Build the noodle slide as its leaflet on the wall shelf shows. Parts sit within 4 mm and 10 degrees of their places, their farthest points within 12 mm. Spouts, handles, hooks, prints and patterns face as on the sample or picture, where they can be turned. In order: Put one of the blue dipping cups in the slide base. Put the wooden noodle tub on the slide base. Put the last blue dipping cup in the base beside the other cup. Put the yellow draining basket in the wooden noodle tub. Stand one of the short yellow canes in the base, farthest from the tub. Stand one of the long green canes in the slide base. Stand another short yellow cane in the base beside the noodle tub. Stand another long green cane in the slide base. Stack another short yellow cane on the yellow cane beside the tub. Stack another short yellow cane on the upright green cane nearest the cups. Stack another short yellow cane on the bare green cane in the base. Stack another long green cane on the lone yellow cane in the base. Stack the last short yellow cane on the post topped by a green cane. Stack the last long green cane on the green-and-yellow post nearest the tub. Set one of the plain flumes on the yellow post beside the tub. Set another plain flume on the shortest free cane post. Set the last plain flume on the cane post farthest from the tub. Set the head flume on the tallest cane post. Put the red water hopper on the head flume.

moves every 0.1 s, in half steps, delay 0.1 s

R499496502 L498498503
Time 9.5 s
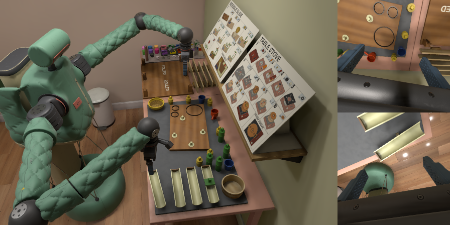C541 R473732428500600500494500400110e377696347 L516708584500600500506500600110e443670686

R505498503 L498500503500498500500
R517502504 L499506504498494499500
R539512507498502499500 L504516508498486499500
R564520510 L509528511498478499500
R584528512498504499500 L513540513497470498500
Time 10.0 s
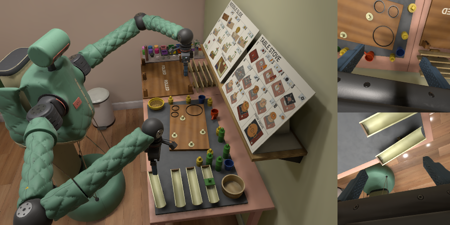C541 R481735429500600500493500400110e384696350 L517712585500600499496501600110e443672687

R597534514497504498500e587504536 L514548515497466498500
R602534514497504498500e590498542 L514548515497464498500
R605534514497504498460 L513546513497462498500e503520502
R603534513497506498460e591512548 L513548513497462498500
R603532513497504498460e590512552 L514542515496462495476
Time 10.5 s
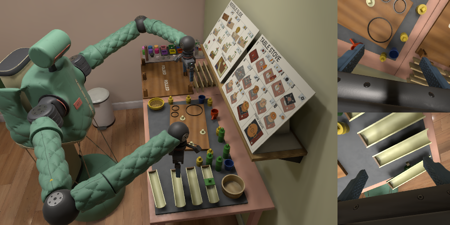C541 R508744431500600497489497401093e405696359 L522725588503600497464504593110e442676689

R603540513497504498460 L516550516496462495500
R606536512497506498473 L518548517498464496500
R606532515497506498500 L519544515498464496500
R605536514495504497500 L518548517498462496500e509518497
R605536514495504497500 L518546517499462494500e511518495
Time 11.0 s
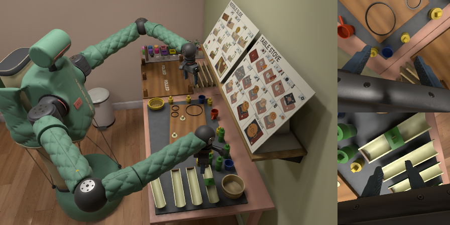C541 R536755434501600495485495401044e426699373 L527739592507600497435507575086e441682691

R603536513497506498500 L520542514499464494500e513516492
R602538514497508501500 L521546515498462496500
R599536515497508501500 L524544514499462497500
R590536513497506501500 L524544514499462497500
R574532509497504501500 L524542514499462497500
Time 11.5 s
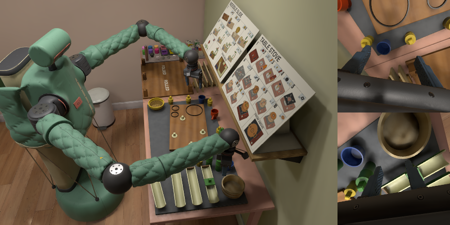C541 R562766438499600492479492402044e445703393 L534751596511599499413510549086e443686691

R549522507497504501500 L524540514500462500500
R529514503 L525536513501462503500
R514506500498502499500 L526536511499464504500
L525536510498464506500e531520468
L523536509498464506500e533520467
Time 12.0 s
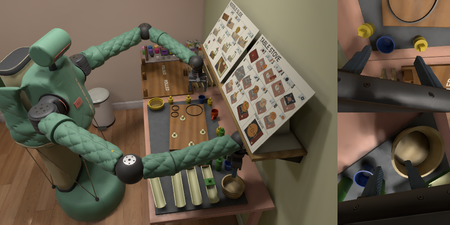C541 R570770439498600491477491403044e451705402 L541762599507600502402507517086e447690687

L524536507497464508500e529518469
L520534506497468508500e528524470
L515526503497476505500e526524472
L509518501497482505500
L503510502498488503500
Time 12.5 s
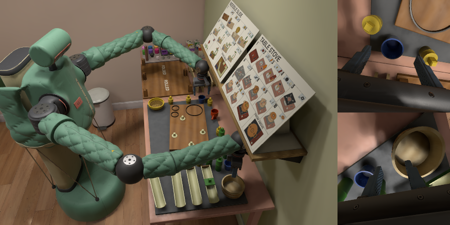C541 R570770439498600491477491403044e451705401 L546771601501600500400501491086e450693683

L500504500
L500500500500498500500
hold
hold
hold
hold
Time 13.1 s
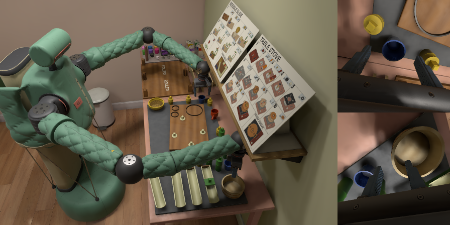C541 R570770439498600491477491403044e451705401 L546772601500600500401500488086e451694683

L497494501
R496494499 L496492499
hold
hold
hold
L497506501
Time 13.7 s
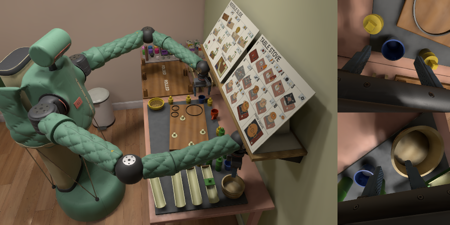C541 R570769439498600491477491403044e451705401 L546771601500600500401500488086e451694683

L497514501
L500528500
L500538500
L498540499
L498532499
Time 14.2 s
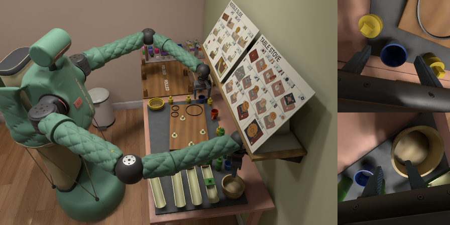C541 R570770439498600491477491403044e451705401 L546779601500600500401500488086e452698682

L498520499
L497510501
L497502501
hold
L498498499500500500460
